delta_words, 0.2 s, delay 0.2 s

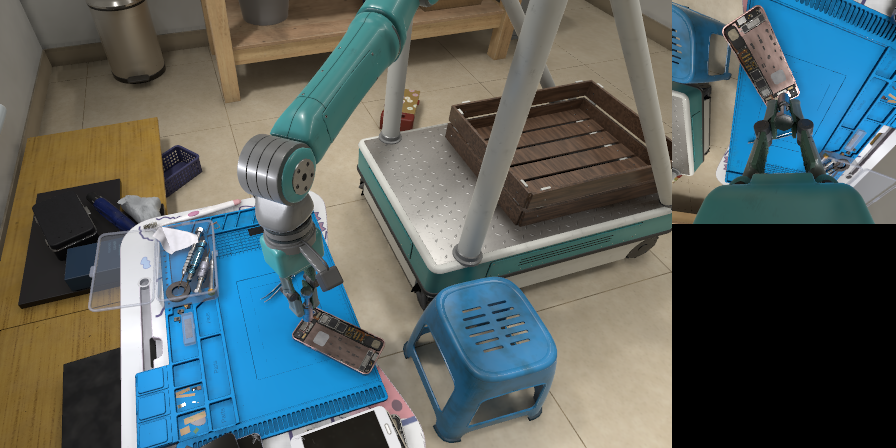R -45 592 405, 10 99 -13, -80 0 -61, 14. Camera 673, 0 72 69, 100 -1 0

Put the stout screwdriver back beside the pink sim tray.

R left 4 down 1 near 5 ccw 20 close 9
